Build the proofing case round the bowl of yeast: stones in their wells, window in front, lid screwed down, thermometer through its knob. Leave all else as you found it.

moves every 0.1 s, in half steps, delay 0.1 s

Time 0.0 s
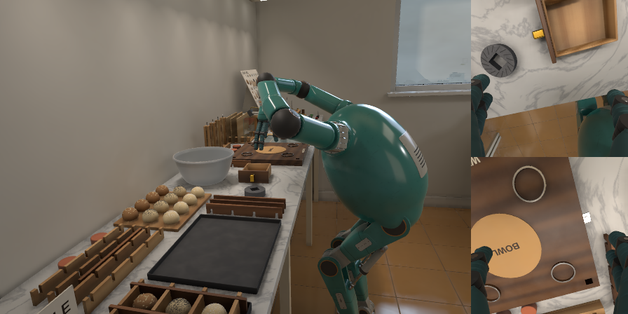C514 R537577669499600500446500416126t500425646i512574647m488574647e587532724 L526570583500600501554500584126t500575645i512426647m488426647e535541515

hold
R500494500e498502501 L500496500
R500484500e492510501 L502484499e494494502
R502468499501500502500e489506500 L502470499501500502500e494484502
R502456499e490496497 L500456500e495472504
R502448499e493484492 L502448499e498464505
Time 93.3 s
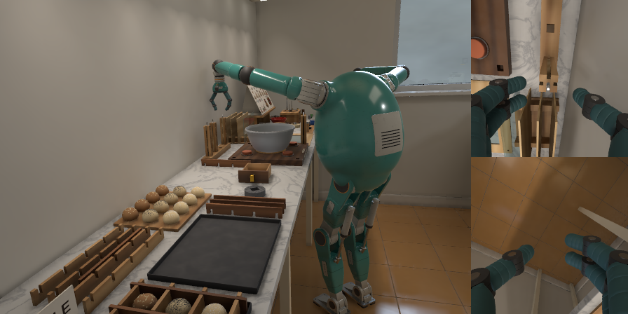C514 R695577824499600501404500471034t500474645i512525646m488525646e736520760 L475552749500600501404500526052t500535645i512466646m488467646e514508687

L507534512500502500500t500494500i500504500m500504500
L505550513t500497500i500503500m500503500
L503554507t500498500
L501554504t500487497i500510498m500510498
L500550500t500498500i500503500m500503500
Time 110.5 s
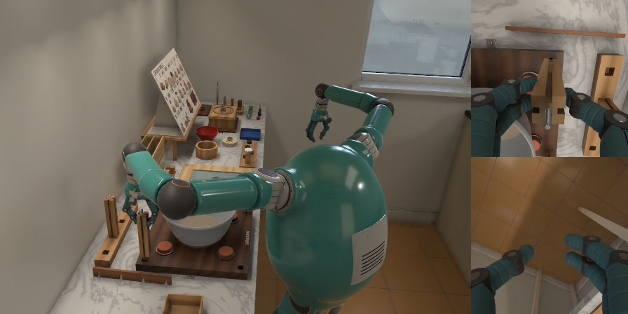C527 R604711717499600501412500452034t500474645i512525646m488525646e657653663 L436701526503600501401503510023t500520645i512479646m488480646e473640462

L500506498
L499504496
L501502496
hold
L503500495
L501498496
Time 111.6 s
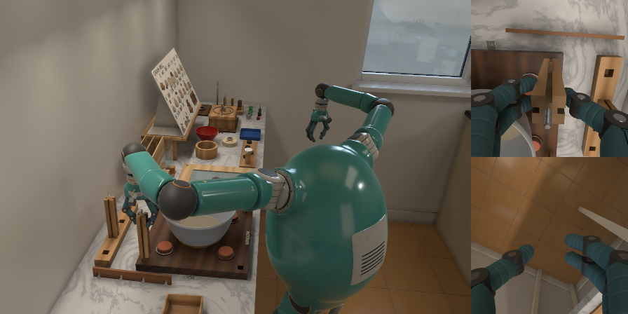C527 R604711717499600501412500452034t500474645i512525646m488525646e657653663 L435701525503600501401503510023t500520645i512479646m488480646e473640461

hold
L500504500
L500506500
hold
L502504500
L498502502
hold
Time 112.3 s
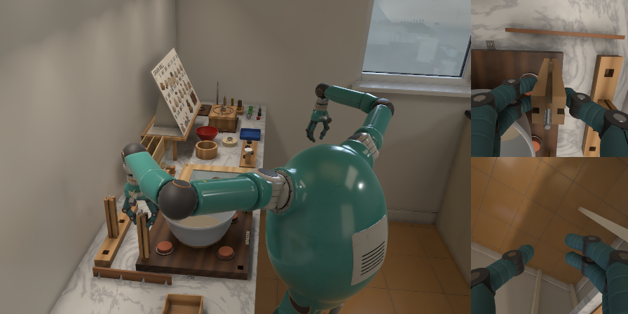C527 R604711717499600501412500452034t500474645i512525646m488525646e657653663 L435701525503600501401503510023t500520645i512479646m488480646e473640461

L498500500
L500498502
hold
L499498504
L501496504
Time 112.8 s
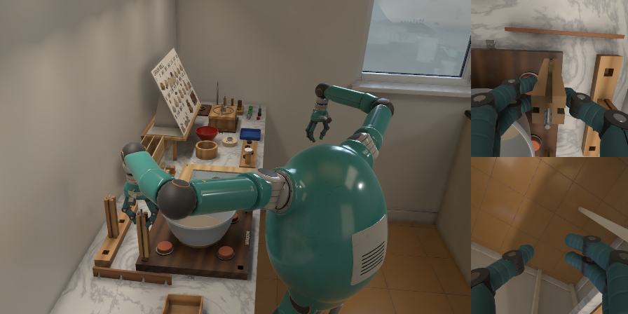C527 R604711717499600501412500452034t500474645i512525646m488525646e657653663 L435701526503600501401503510023t500520645i512479646m488480646e473640462

L503498504
L502502502
L500506500
L500506500
L500506500
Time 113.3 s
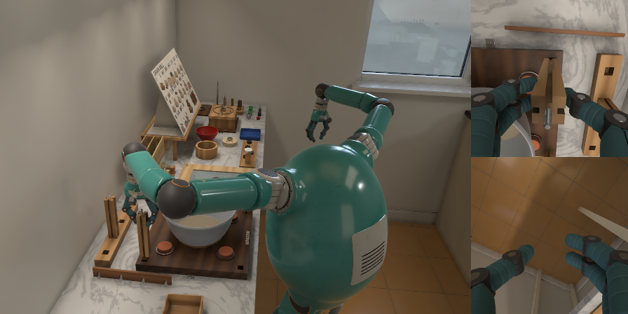C527 R604711717499600501412500452034t500474645i512525646m488525646e657653663 L435701526503600501401503510023t500520645i512479646m488480646e473640462

L500506498
L500504498
L502502498
hold
L504500497
L504498497
L504498499t500471485i500528487m500525489
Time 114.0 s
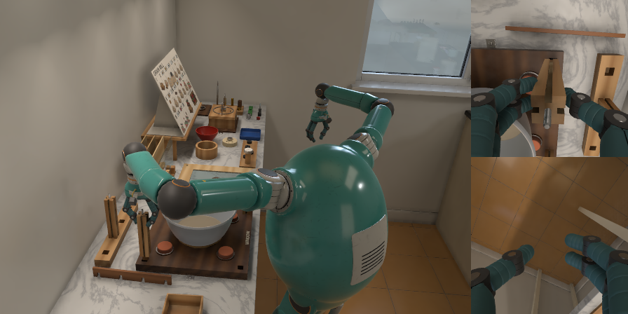C527 R604711717499600501412500452034t500474645i512525646m488525646e657653663 L436701526503600501401503510023t500520645i512479646m488480646e473640462

L502496500
L502496498
L500500498
L500504498
L500504500
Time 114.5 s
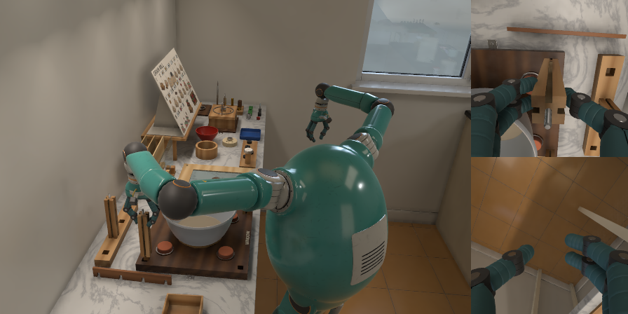C527 R604711717499600501412500452034t500474645i512525646m488525646e657653663 L436701526503600501401503510023t500520645i512480646m488480646e473640461

L500504500
L500506500
hold
L500504500
L498502498
L497500496
L500500498
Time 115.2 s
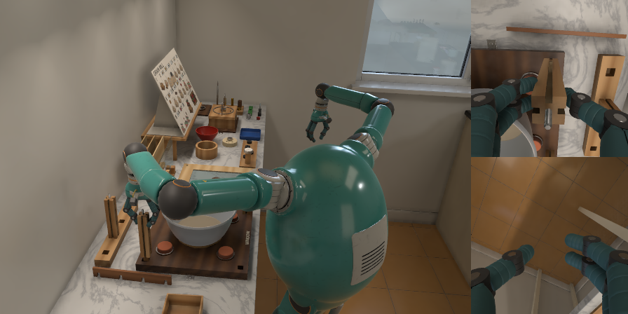C527 R604711717499600501412500452034t500474645i512525646m488525646e657653663 L436701526503600501401503510023t500520645i512480646m488480646e473640461

L500498498
L499498496
L500500498
L500504500
L500506502
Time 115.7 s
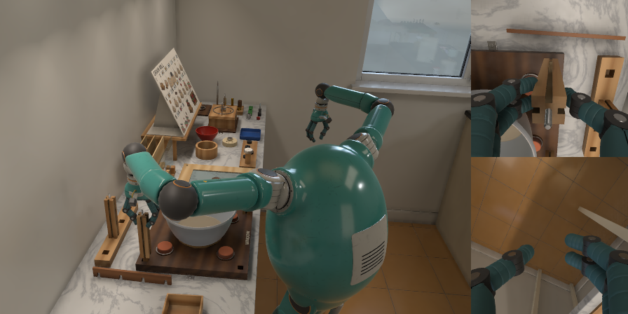C527 R604711717499600501412500452034t500474645i512525646m488525646e657653663 L436701525503600501401503510023t500520645i512480646m488480646e474640461

L500506500
hold
L498504498
L496502499
L498502498
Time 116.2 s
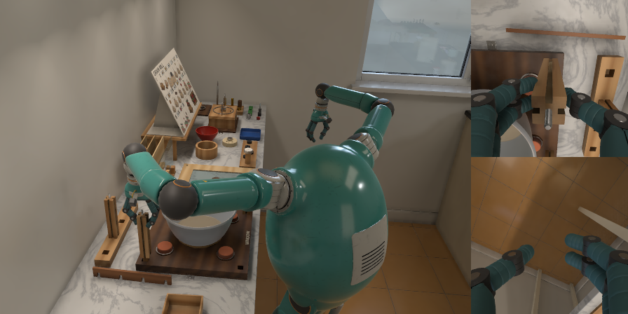C527 R604711717499600501412500452034t500474645i512525646m488525646e657653663 L436701525503600501401503510023t500520645i512480646m488480646e474640461

L498500498
L496498501
L498500500
L498498502
hold
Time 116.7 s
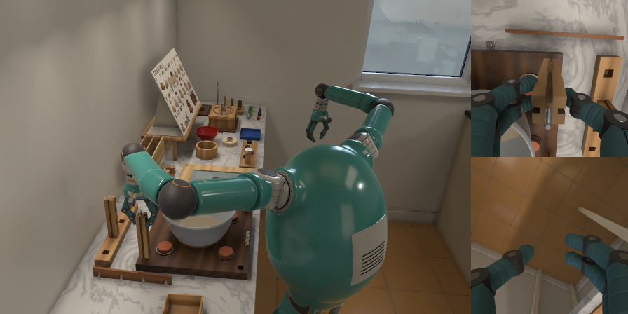C527 R604711717499600501412500452034t500474645i512525646m488525646e657653663 L435701525503600501401503510023t500520645i512480646m488480646e473640461

L498500502
L500502502
L500504500
L500506500
hold
L502506498
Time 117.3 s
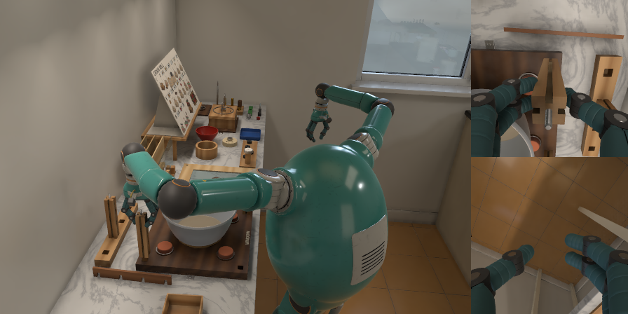C527 R604711717499600501412500452034t500474645i512525646m488525646e657653663 L435701526503600501401503510023t500520645i512480646m488480646e473640462

L502504498
L498502500
hold
L500500502
L503498504
hold
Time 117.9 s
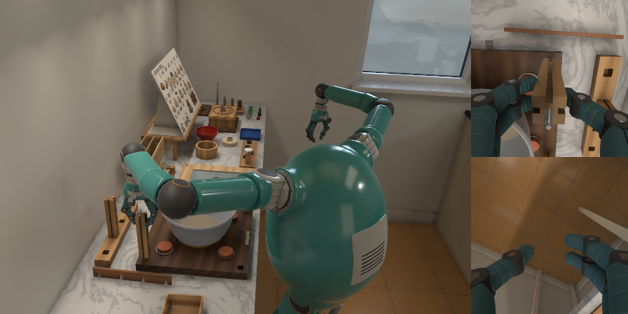C527 R604711717499600501412500452034t500474645i512525646m488525646e657653663 L435701526503600501401503510023t500520645i512480646m488480646e473640462

L498498502
L500498502
L500500502
L500502502
L500504500
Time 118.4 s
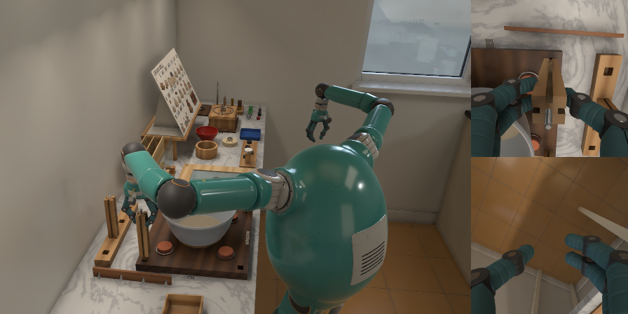C527 R604711717499600501412500452034t500474645i512525646m488525646e657653663 L435701526503600501401503510023t500520645i512480646m488480646e473640462

L500504500
L500506500
L502506498
L500504498
L502502500
L502502502
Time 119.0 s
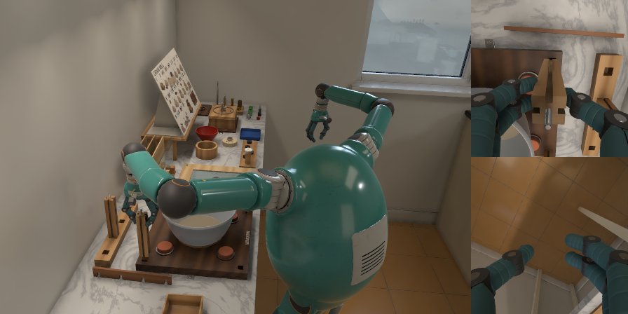C527 R604711717499600501412500452034t500474645i512525646m488525646e657653663 L435701526503600501401503510023t500520645i512480646m488480646e473640462

L502500502
L504498499
L504500499
L502498500
L502496500
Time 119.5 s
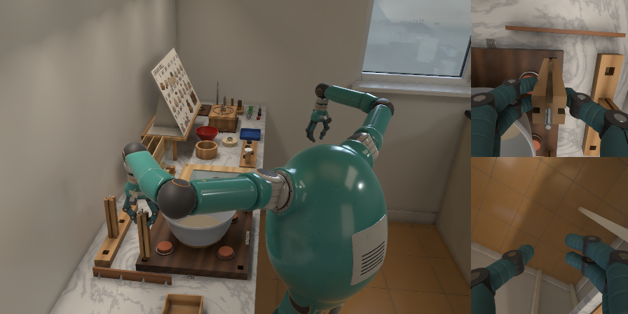C527 R604711717499600501412500452034t500474645i512525646m488525646e657653663 L436701526503600501401503510023t500520645i512480646m488480646e473640462

L502498500
L502502500
L500506500t500471486
L500506500
L500506500
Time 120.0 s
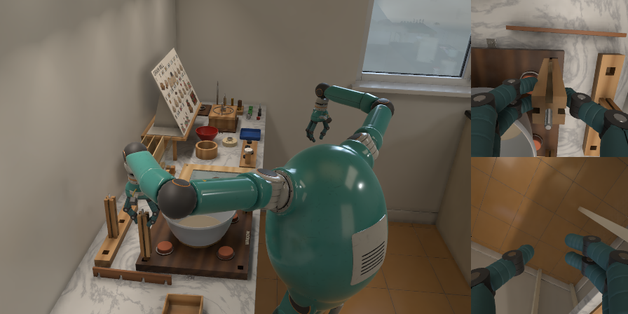C527 R604711717499600501412500452034t500474645i512525646m488525646e657653663 L436701526503600501401503510023t500520645i512480646m488480646e473640462

hold
L498504498
L500502498
hold
L501500496
L501498496
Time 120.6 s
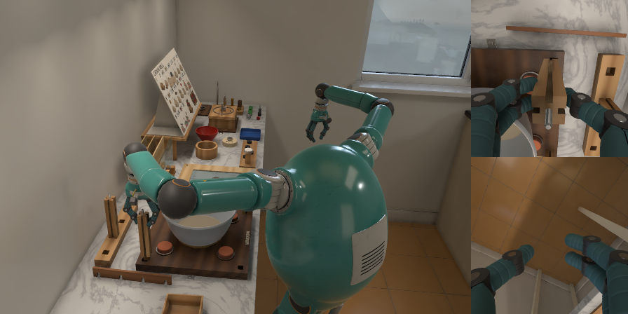C527 R604711717499600501412500452034t500474645i512525646m488525646e657653663 L436701526503600501401503510023t500520645i512480646m488480646e473640462

hold
L500498498
L499498496
hold
L500502500
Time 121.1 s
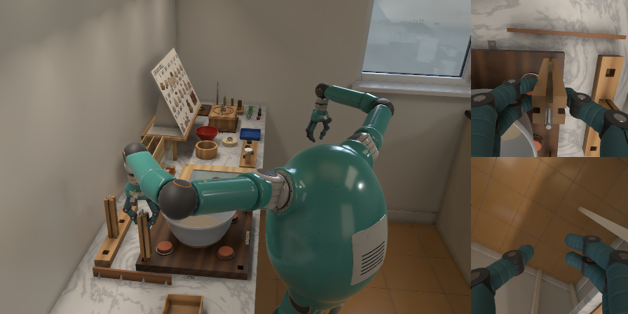C527 R604711717499600501412500452034t500474645i512525646m488525646e657653663 L436701525503600501401503510023t500520645i512480646m488480646e474640461

L500504500
L500506500
L500506500
L500506502
L500504500
L498502498
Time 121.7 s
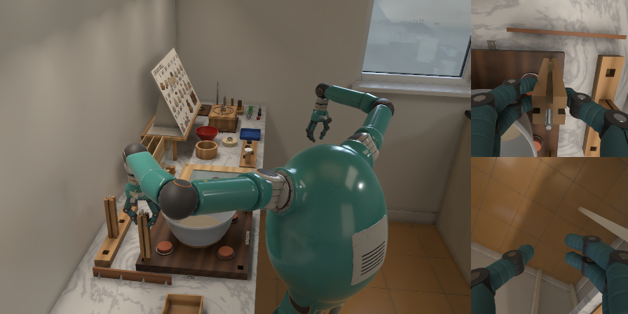C527 R604711717499600501412500452034t500474645i512525646m488525646e657653663 L436701525503600501401503510023t500520645i512480646m488480646e474640461

L497502496
L500500498
L498498498
hold
L498502500
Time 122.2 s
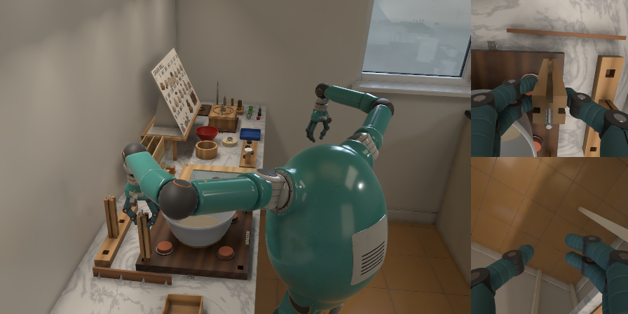C527 R604711717499600501412500452034t500474645i512525646m488525646e657653663 L436701525503600501401503510023t500520645i512480646m488480646e474640461

L500504500
L502506500
hold
hold
L496502499
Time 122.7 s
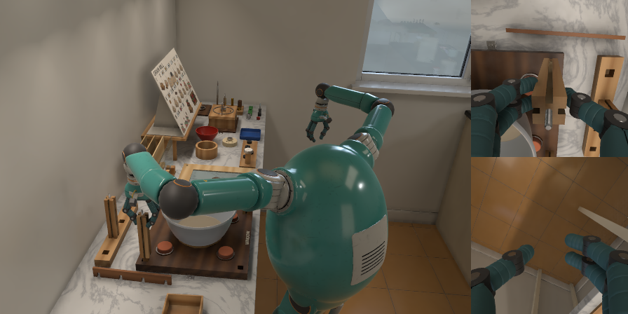C527 R604711717499600501412500452034t500474645i512525646m488525646e657653663 L436701525503600501401503510023t500520645i512480646m488480646e474639461

hold
L498500498
L498498500
L496500503
L498502502
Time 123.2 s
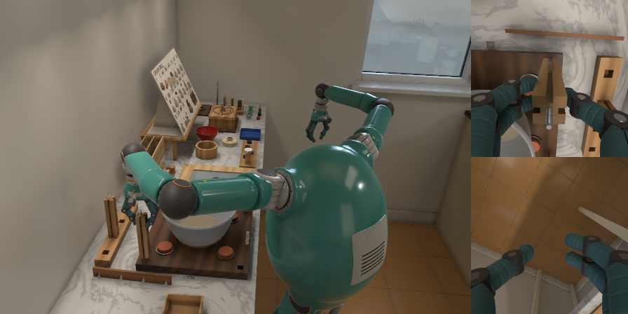C527 R604711717499600501412500452034t500474645i512525646m488525646e657653663 L435701525503600501401503510023t500520645i512480646m488480646e474640461

L500504500
hold
L502504500
L502504498
L498502500
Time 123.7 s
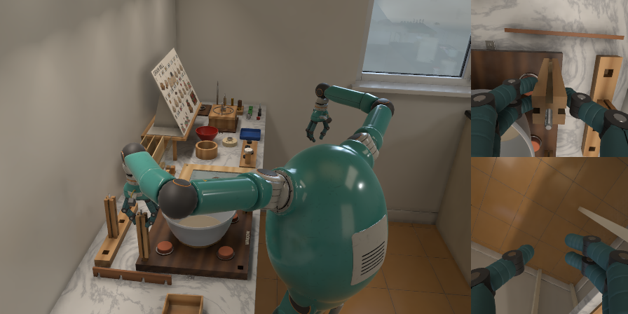C527 R604711717499600501412500452034t500474645i512525646m488525646e657653663 L435701525503600501401503510023t500520645i512480646m488480646e473639461

hold
L498500502
L499498504
hold
L500502500
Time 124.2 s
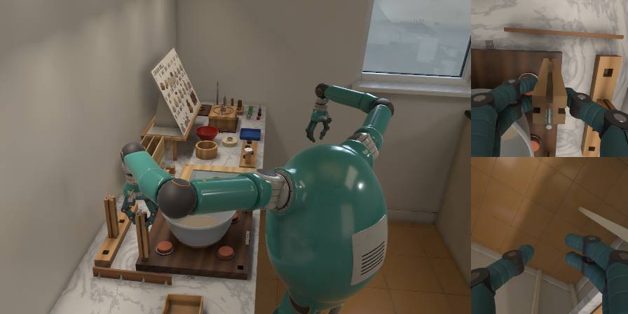C527 R604711717499600501412500452034t500474645i512525646m488525646e657653663 L435701526503600501401503510023t500520645i512480646m488480646e473639462

L502504500
L502504500
L500506500
L500506498
L500502500
L502502502
hold
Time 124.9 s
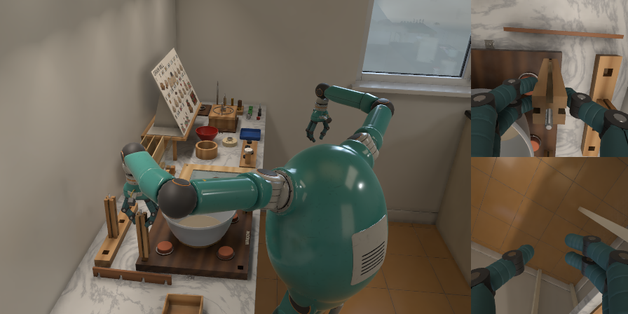C527 R604711717499600501412500452034t500474645i512525646m488525646e657653663 L435701526503600501401503510023t500520645i512480646m488481646e473639462

L502498502
L504498501
L503500504
L502498502
L502498500
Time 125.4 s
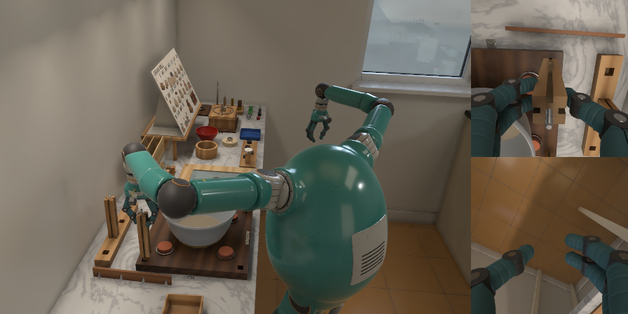C527 R604711717499600501412500452034t500474645i512525646m488525646e657653663 L435701526503600501401503510023t500520645i512480646m488481646e473639462

L502500498
L500502498
L500502500
hold
hold
hold
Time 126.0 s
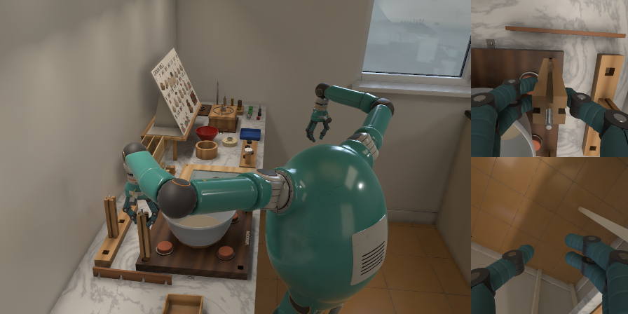C527 R604711717499600501412500452034t500474645i512525646m488525646e657653663 L436701526503600501401503510023t500520645i512480646m488481646e473639462

L500498500
L498496498
L498494498500500502500
L496498499
L496504499498500502500
L498510498
L500512500
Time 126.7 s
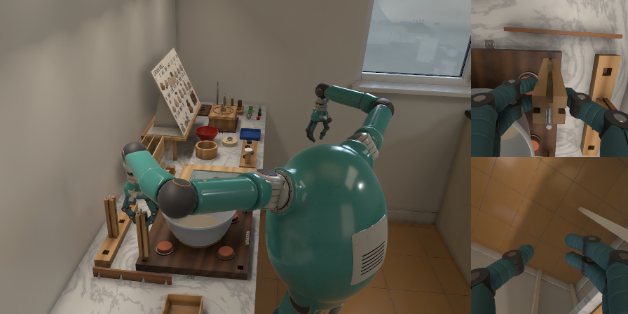C527 R604711717499600501412500452034t500474645i512525646m488525646e657653663 L435701526502600500401502510023t500520645i512480646m488481646e473639462

L500512500
L500510500
L500510500
L500512500
L500512500
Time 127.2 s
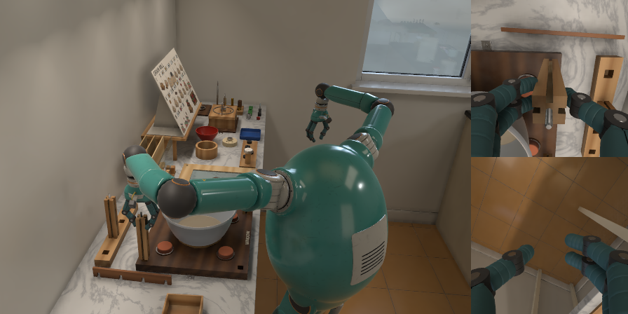C527 R604711717499600501412500452034t500474645i512525646m488525646e657653663 L435704526502600500401502510023t500520645i512480646m488481646e473639462

L500510500
L502510500
L502512500
L500512500
L500500500
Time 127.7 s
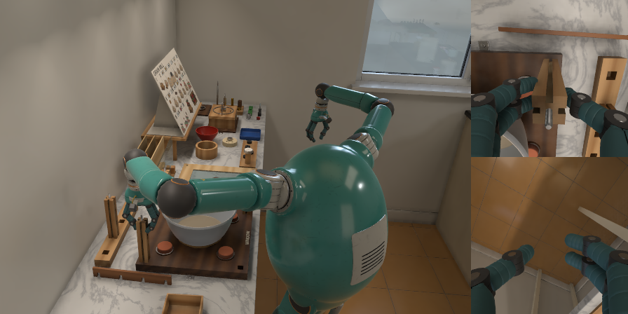C527 R604711717499600501412500452034t500474645i512525646m488525646e657653663 L435707526501600500401501510023t500520645i512480646m488481646e473639462

hold
hold
hold
hold
hold
Lt500480492i500519492m500516494
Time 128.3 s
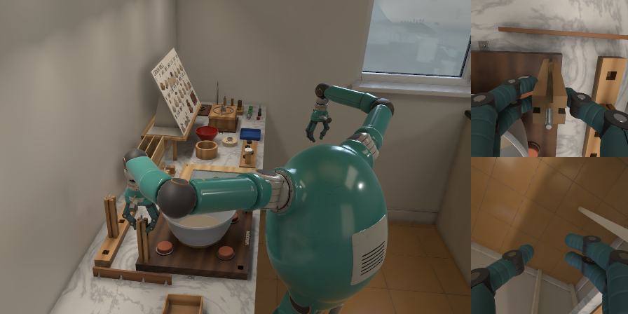C527 R604711717499600501412500452034t500474645i512525646m488525646e657653663 L435707526501600500401501510025t500521645i512479646m488480646e473639462

Lt500495499i500505499m500504499
Lt500501500i500499500m500499500
Lt500502500i500498500m500498500
Lt500503500i500497500m500497500
Lt500505500i500495500m500495500
Lt500507500i500494500m500493500
Lt500505500
hold
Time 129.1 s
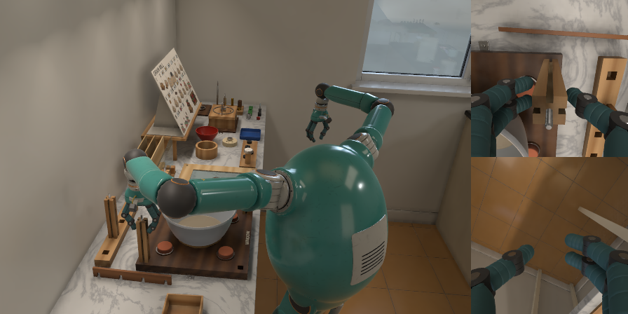C527 R604711717499600501412500452034t500474645i512525646m488525646e657653663 L435707526502600500401502510038t500528645i512473647m488473646e473639462

hold
L500494500
L500476500
L500454500
L500430500
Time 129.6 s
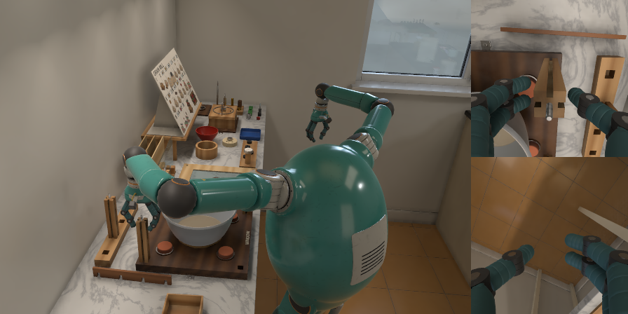C527 R604711717499600501412500452034t500474645i512525646m488525646e657653663 L435703526502600500401502510041t500530645i512471647m488471646e473639462

L493416505t500505500i500495500m500495500
L475418520500500502500
L455434539500498502500
L435460554t500502500
L423482564500498500500
